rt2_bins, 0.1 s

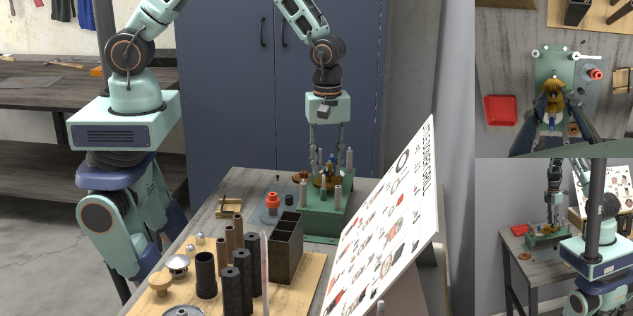R 510 -70 137, 0 0 -100, -99 -16 0, 37. Base. Camera 490 -1288 672, -15 91 -38, 99 14 -5

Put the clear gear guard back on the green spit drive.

0 128 128 133 128 128 131 187 128 128 128
